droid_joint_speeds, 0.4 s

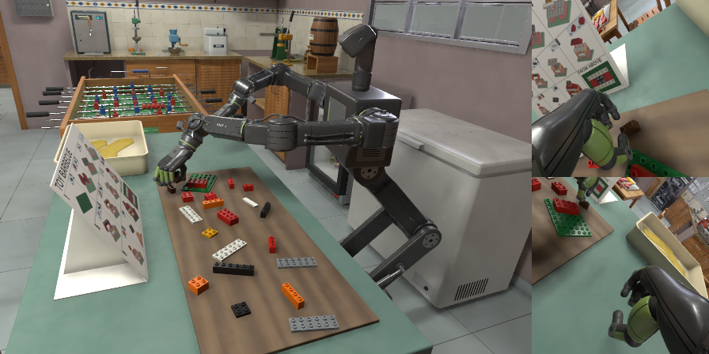R joints 109 63 -107 116 75 -56 40, 487 -227 87, 0 0 -100, 94 34 0, 13, tips 17 27 107, 17 67 108, 6 43 74, -10 40 67, -22 39 60. L joints 91 9 -97 53 59 -75 79, 681 90 35, 0 -1 -100, -88 -48 1, 13, tips 17 -27 107, 18 -67 107, 6 -44 74, -10 -40 66, -21 -39 59. Torso joints 343. Base. Camera 606 1221 581, -19 -89 -42, -98 19 4

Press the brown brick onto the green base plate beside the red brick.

[0.00, 0.00, 0.00, 0.00, 0.00, 0.00, 0.00, 0.87, 0.000, 0.000, 0.000, 0.000, 0.000, 0.000, 0.000, 0.000, 0.000, 0.000, 0.000, 0.000, 0.000, 0.000, 0.000, -0.05, -0.05, 0.00, -0.07, -0.02, 0.04, -0.01, 0.90, 0.001, -0.006, -0.001, 0.000, 0.006, -0.001, 0.000, 0.000, 0.000, 0.000, 0.000, 0.000, 0.000, 0.000, 0.000, 0.000, 0.000, 0.000, 0.000]
